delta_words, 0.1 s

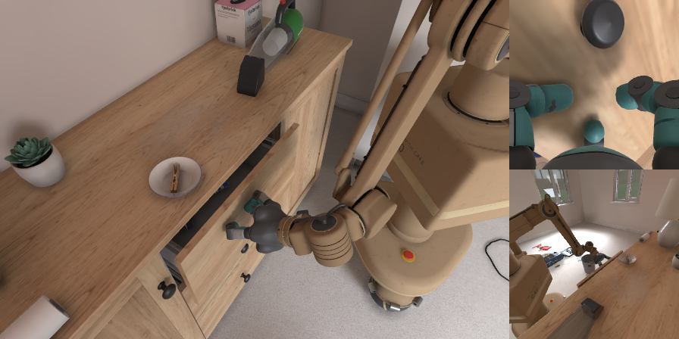R -32 598 370, -72 50 48, -25 45 -86, 46, tips 0 -33 109, 29 17 110, -29 17 110. Camera 726, -1 75 66, 100 1 0

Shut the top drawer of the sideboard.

R left 21 away 16 tipaway 0 open 10t500489505i500500500m496503502
